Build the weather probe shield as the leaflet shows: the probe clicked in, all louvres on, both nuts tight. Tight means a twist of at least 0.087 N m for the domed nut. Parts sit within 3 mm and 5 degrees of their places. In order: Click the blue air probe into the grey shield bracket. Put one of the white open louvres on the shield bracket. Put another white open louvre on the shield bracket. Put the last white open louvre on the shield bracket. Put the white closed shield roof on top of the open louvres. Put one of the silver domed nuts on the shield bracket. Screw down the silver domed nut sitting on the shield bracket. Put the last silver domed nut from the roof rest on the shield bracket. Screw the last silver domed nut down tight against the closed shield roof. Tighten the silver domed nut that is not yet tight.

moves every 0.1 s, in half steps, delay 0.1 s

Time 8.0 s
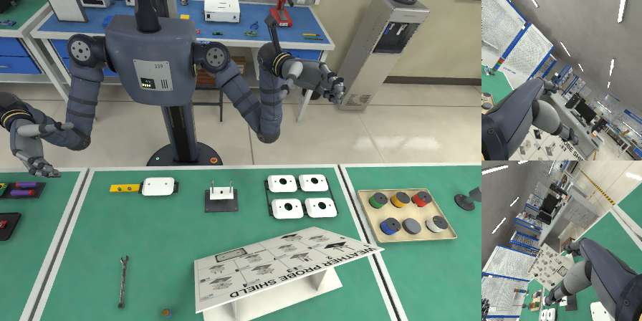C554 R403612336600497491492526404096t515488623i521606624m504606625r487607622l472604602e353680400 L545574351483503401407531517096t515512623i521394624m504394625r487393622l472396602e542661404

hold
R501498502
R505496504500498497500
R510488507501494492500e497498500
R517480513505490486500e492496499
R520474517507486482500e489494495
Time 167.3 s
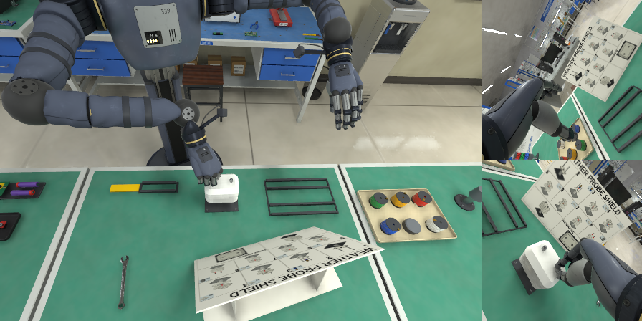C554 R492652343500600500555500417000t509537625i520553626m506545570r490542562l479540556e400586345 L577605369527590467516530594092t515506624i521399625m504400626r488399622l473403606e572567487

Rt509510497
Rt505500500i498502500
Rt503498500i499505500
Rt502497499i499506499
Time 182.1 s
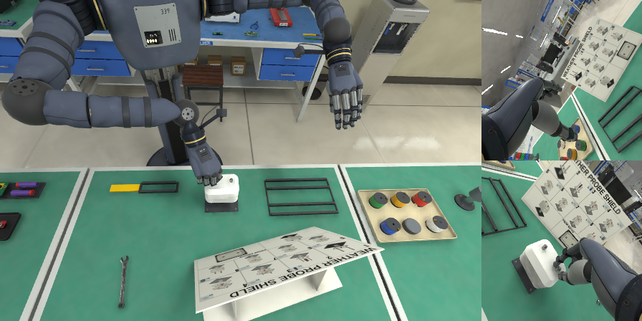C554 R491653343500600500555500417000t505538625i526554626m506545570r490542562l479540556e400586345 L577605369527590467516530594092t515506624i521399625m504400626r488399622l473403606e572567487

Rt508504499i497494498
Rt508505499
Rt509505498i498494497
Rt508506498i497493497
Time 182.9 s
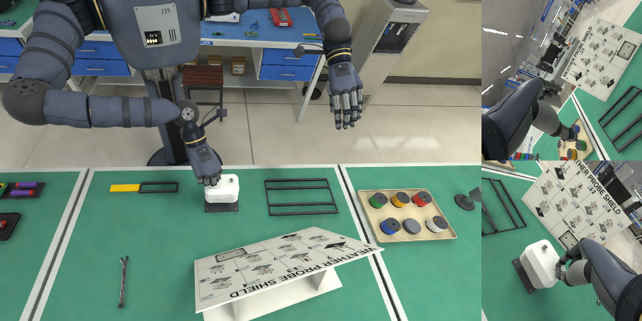C554 R491653343500600500555500417000t512537625i519556627m506545570r490542562l479540556e400586345 L577605369527590467516530594092t515506624i521399625m504400626r488399622l473403606e572567487

Ri500490497
Rt502497500i500501500
Rt501495500i500504500
Rt499495500
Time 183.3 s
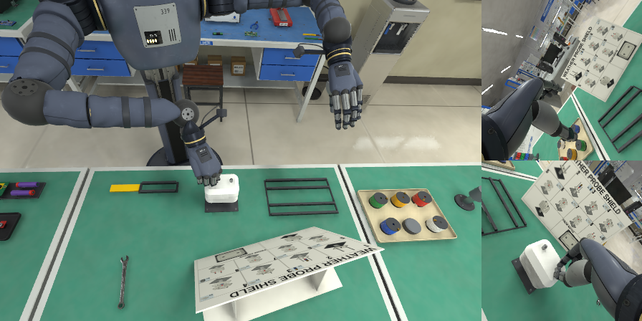C554 R491653343500600500555500417000t516536625i516557627m506545570r490542562l479540556e400586345 L577605369527590467516530594092t515506624i521399625m504400626r488399622l473403606e572567487

Rt495498500i505502500
Rt490502500i508498500
R500500500t489505500i509495500
Rt493506499i506494499
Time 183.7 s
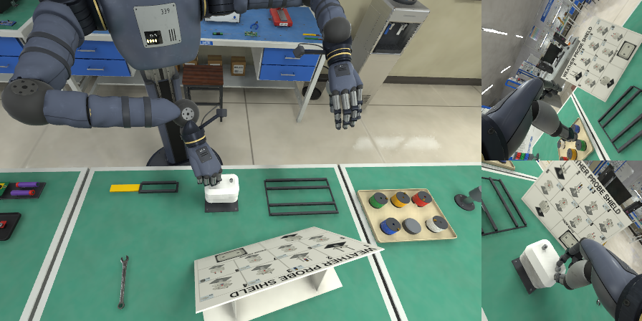C554 R491653343500600500555500417005t511532625i521560626m506545570r490542562l479540556e400586345 L577605369527590467516530594092t515506624i521399625m504400626r488399622l473403606e572567487

Rt500507499i501494499
Rt506509499i496492498
Rt509509499i495490498
Rt508505500i496494499
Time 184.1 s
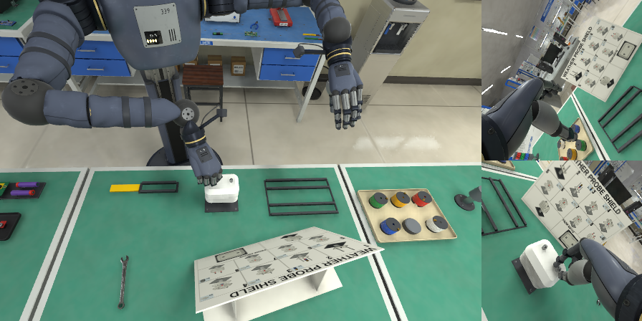C554 R491653343500600500555500417000t506540624i525553626m506545570r490542562l479540556e400586345 L577605369527590467516530594092t515506624i521399625m504400626r488399622l473403606e572567487

Rt508504500
Rt508505499i497494497
Rt508506498
Rt509507497i498493496
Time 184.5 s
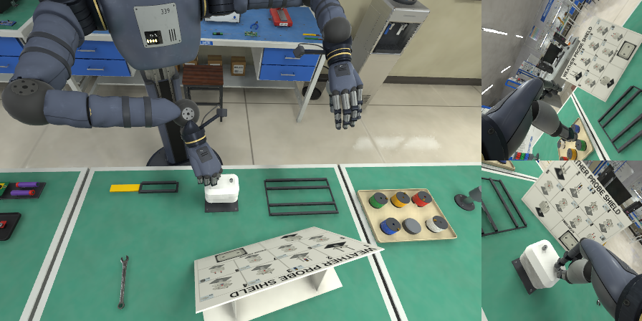C554 R491653343500600500555500417000t508539625i522554627m506545569r490542562l479540556e400586345 L577605369527590467516530594092t515506624i521399625m504400626r488399622l473403606e572567487

Ri498492497
Rt508508497i497491497
hold
hold
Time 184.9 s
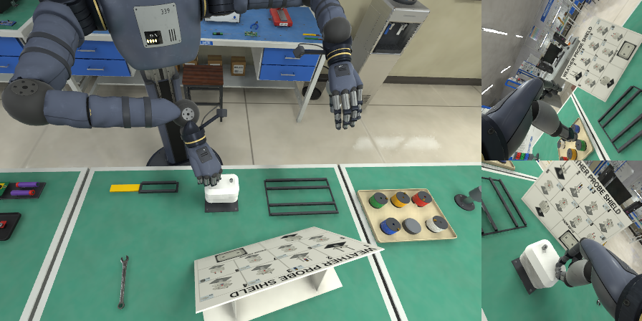C554 R491653343500600500555500417000t512537625i518556627m506545570r490542562l479540556e400586345 L577605369527590467516530594092t515506624i521399625m504400626r488399622l473403606e572567487

Rt502499500i499500499
Rt502496500i500503500
Rt501495500i500504500
Rt497497500i503502500
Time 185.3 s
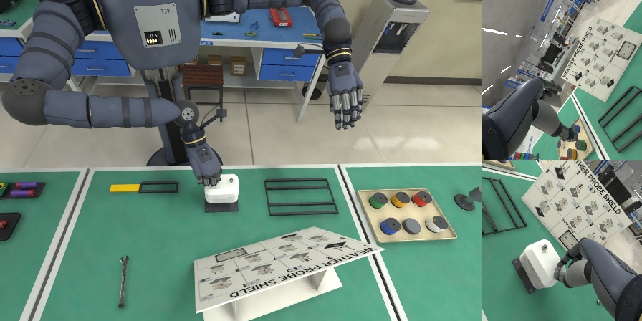C554 R491653343500600500555500417002t515535625i516558626m506545570r490542562l479540556e400586345 L577605369527590467516530594092t515506624i521399625m504400626r488399622l473403606e572567487

Rt492500500i507500500
Rt489504500i509497500
Rt491506500i508495500
Rt497507500i503494499
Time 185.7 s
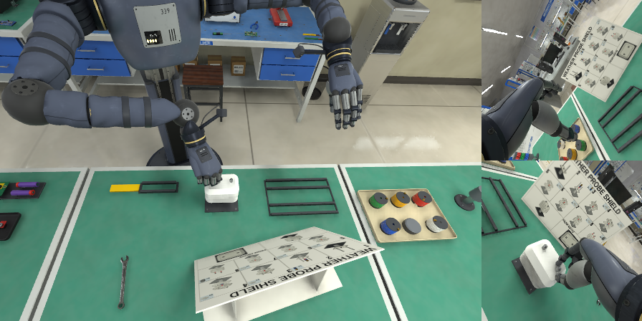C554 R491653343500600500555500417004t508533625i523559626m506545569r490542562l479540556e400586345 L577605369527590467516530594092t515506624i521399625m504400626r488399622l473403606e572567487

Rt504508499i498492498
Rt509509498i495490497
Rt510505499i496493498
hold
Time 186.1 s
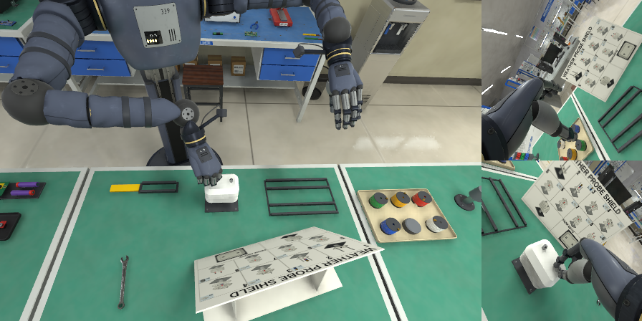C554 R491653343500600500555500417000t507541624i524553626m506545569r490542562l479540556e400586345 L577605369527590467516530594092t515506624i521399625m504400626r488399622l473403606e572567487

Ri497494498
hold
Rt508507498i497493497
Ri497492496
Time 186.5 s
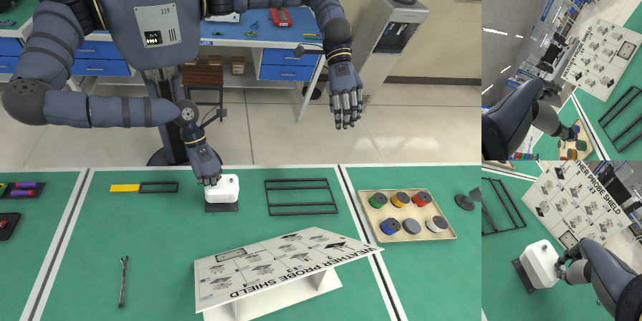C554 R491653343500600500555500417000t509539625i522554626m506545569r490542562l479540556e400586345 L577605369527590467516530594092t515506624i521399625m504400626r488399622l473403606e572567487

Rt509508497i497491496
Ri497491497
hold
R498500501t503499500i499500500
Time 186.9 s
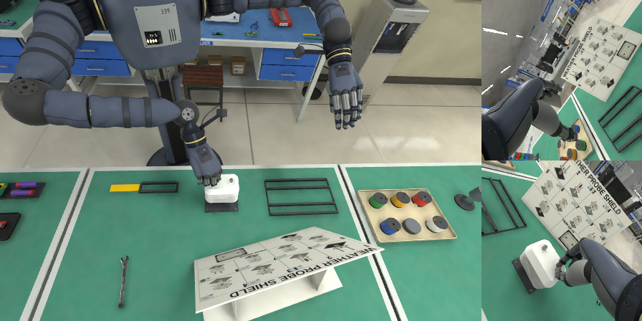C554 R491653343500600500555500417000t513537625i517556626m506545569r490542562l479540556e400586345 L577605369527590467516530594092t515506624i521399625m504400626r488399622l473403606e572567487

Rt501497500i500502500
Rt501495499i500504499
Rt498496499i501503499
Rt494499500i505501500
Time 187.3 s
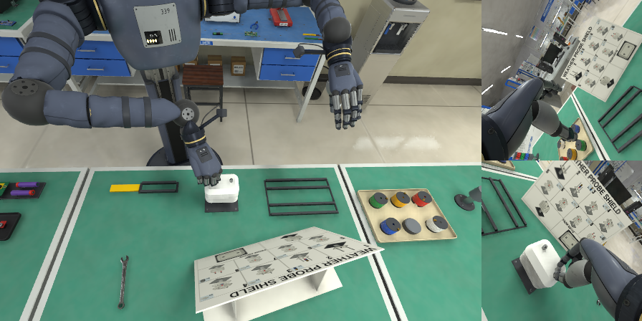C554 R491653343500600500555500417003t516534625i516559626m506545570r490542562l479540556e400586345 L577605369527590467516530594092t515506624i521399625m504400626r488399622l473403606e572567487

Rt490503500i508498500
Rt490505500i509495500
Rt495506500i506494500
Rt501507500i500493499
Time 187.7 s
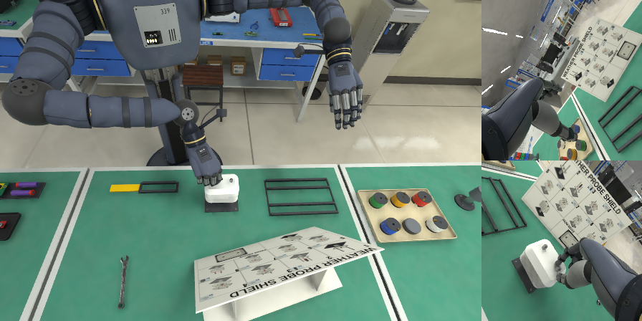C554 R491653343500600500555500417003t508533625i523559626m506545569r490542562l479540556e400586345 L577605369527590467516530594092t515506624i521399625m504400626r488399622l473403606e572567487

Rt507509499i496490498
Rt509509498i495490497
Rt508505499i496494498
hold
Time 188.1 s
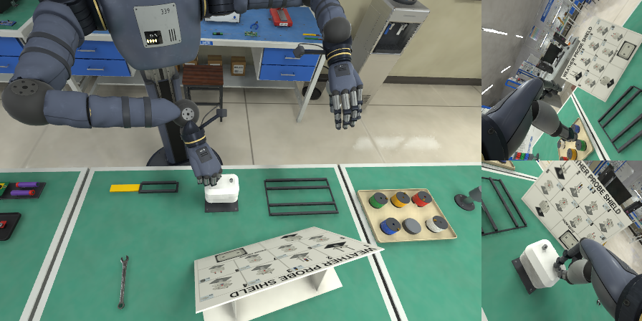C554 R491653343500600500555500417000t507541624i524552626m506545569r490542562l479540556e400586345 L577605369527590467516530594092t515506624i521399625m504400626r488399622l473403606e572567487

Rt508505499i497494497
Rt508506498i497493497
Rt508507498i497492497
Rt508508498i497491497
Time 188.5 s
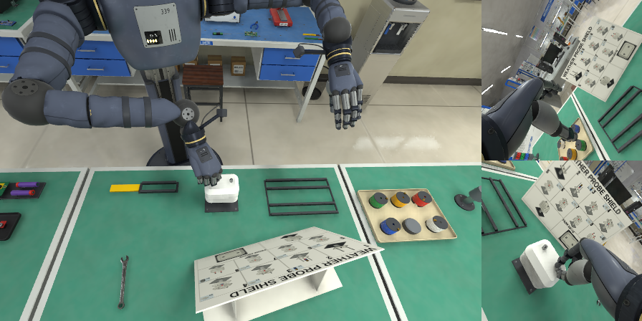C554 R491653343500600500555500417000t510538625i521555626m506545569r490542562l479540556e400586345 L577605369527590467516530594092t515506624i521399625m504400626r488399622l473403606e572567487

Rt508508497
Rt507509497
hold
Rt502498500i499501499
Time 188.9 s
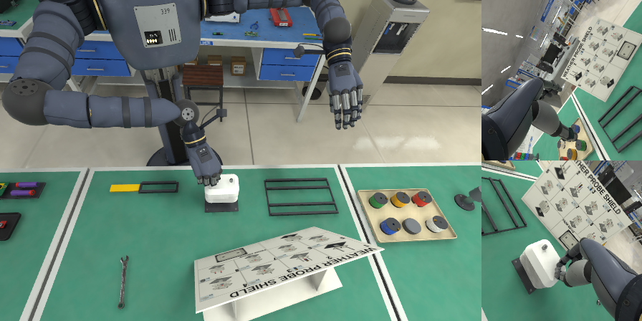C554 R491653343500600500555500417000t514537625i517557627m506545569r490542562l479540556e400586345 L577605369527590467516530594092t515506624i521399625m504400626r488399622l473403606e572567487

Rt501495500i498504499
Rt500495500i499504500
Rt496497500i503502500
Rt492501500i508499500
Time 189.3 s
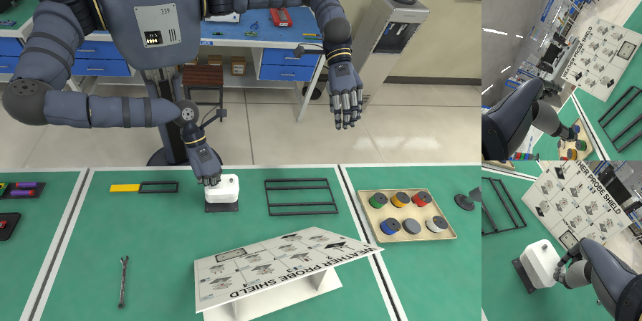C554 R491653343500600500555500417005t515533625i516560626m506545570r490542562l479540556e400586345 L577605369527590467516530594092t515506624i521399625m504400626r488399622l473403606e572567487

Rt490504500i510496500
Rt493506500i507494500
Rt499507499i502493499
Rt505509499i497491498
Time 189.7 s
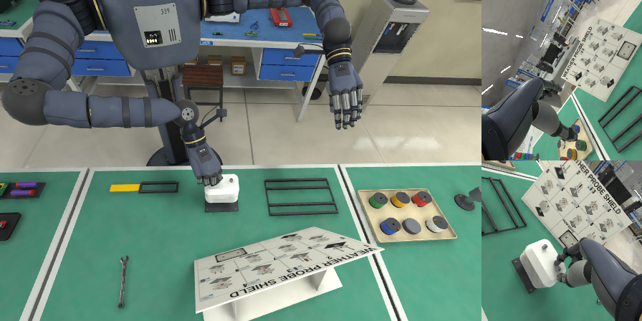C554 R491653343500600500555500417001t505535625i526557626m506545570r490542562l479540556e400586345 L577605369527590467516530594092t515506624i521399625m504400626r488399622l473403606e572567487

Rt508509498i495490497
Rt508505500i495494498
hold
Rt508505499
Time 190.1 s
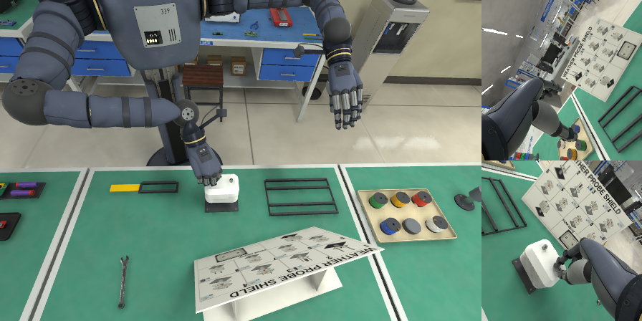C554 R491653343500600500555500417000t508540625i523553626m506545570r490542562l479540556e400586345 L577605369527590467516530594092t515506624i521399625m504400626r488399622l473403606e572567487

Rt508506498i498493497
Ri497493497
Rt508508497
Ri497491497
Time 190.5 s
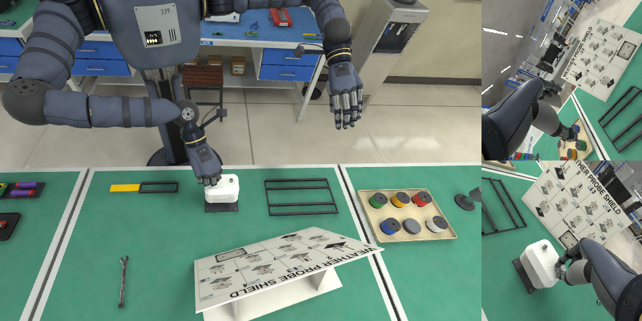C554 R491653343500600500555500417000t511538625i520555626m506545570r490542562l479540556e400586345 L577605369527590467516530594092t515506624i521399625m504400626r488399622l473403606e572567487

Rt507509497
hold
Rt502499500i499500500
Rt501496500i500502500
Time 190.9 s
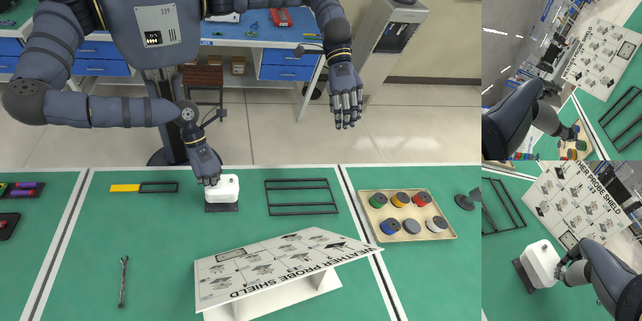C554 R491653343500600500555500417000t515537625i516557627m506545570r490542562l479540556e400586345 L577605369527590467516530594092t515506624i521399625m504400626r488399622l473403606e572567487

Rt500495499i500504499
Rt498496500i502502499
Rt493499500i506500500
R500500500t490503500i509497500
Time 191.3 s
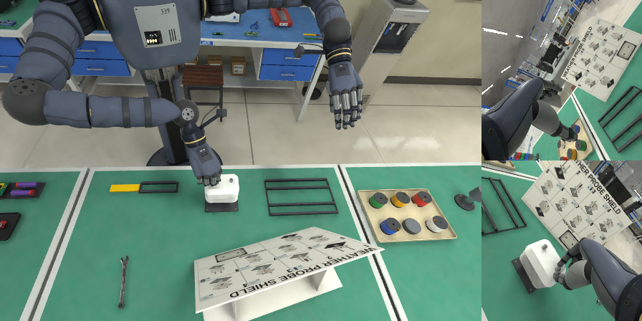C554 R491653343500600500555500417005t515532624i516560626m506545570r490542562l479540556e400586345 L577605369527590467516530594092t515506624i521399625m504400626r488399622l473403606e572567487

Rt490506500i509495500
Rt496507500i504494499
Rt503508500i499493499
Rt508509499i495491498
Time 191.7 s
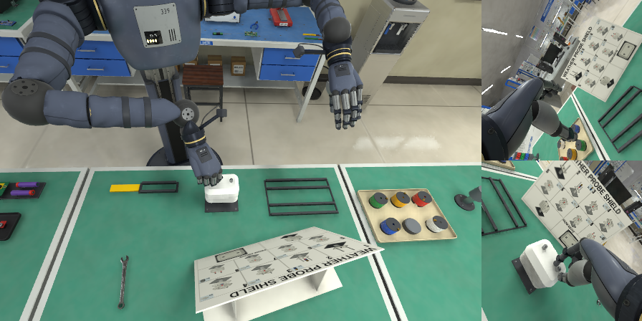C554 R491653343500600500555500417000t504536625i527555626m506545569r490542562l479540556e400586345 L577605369527590467516530594092t515506624i521399625m504400626r488399622l473403606e572567487

Rt508509498i495491497
Rt508505499i497494498
Ri497494498
Rt508505499
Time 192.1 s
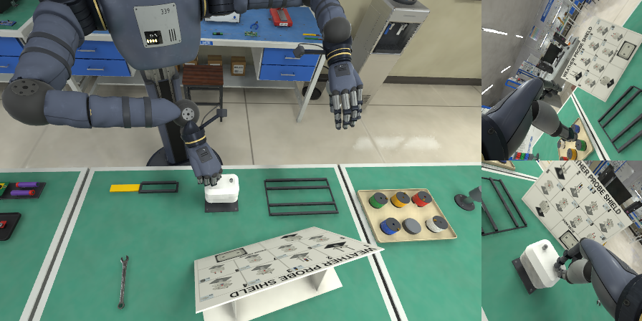C554 R491653343500600500555500417000t507540625i523553626m506545570r490542562l479540556e400586345 L577605369527590467516530594092t515506624i521399625m504400626r488399622l473403606e572567487

Rt509506498i497493497
Ri497492496
Rt508508497i497491496
Rt508509497
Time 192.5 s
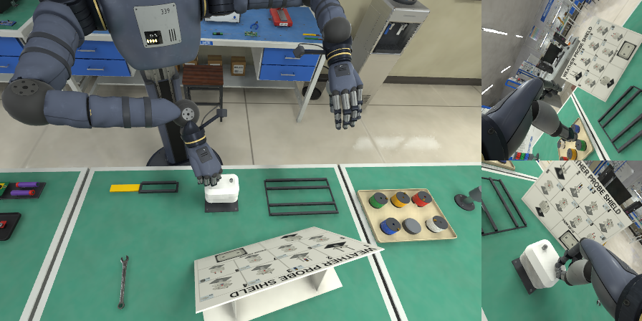C554 R491653343500600500555500417000t511538625i520555626m506545569r490542562l479540556e400586345 L577605369527590467516530594092t515506624i521399625m504400626r488399622l473403606e572567487

Ri499490497
hold
Rt502498500i499502500
Rt501495499i499504499
